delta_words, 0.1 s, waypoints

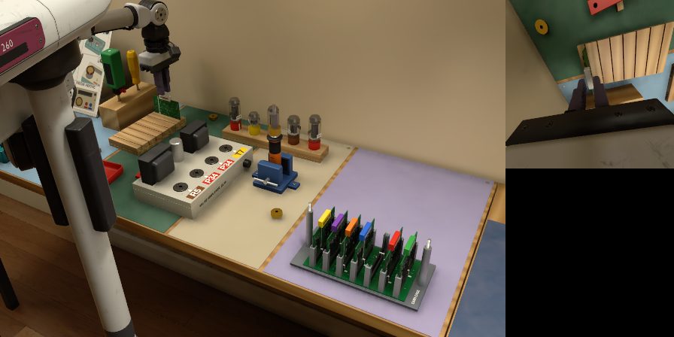R -285 641 1403, 0 100 0, -56 0 -83, 15. Base. Camera 751, -2 55 83, 100 4 0

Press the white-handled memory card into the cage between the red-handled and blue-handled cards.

R down 24 near 1 tipaway 0 B499500500
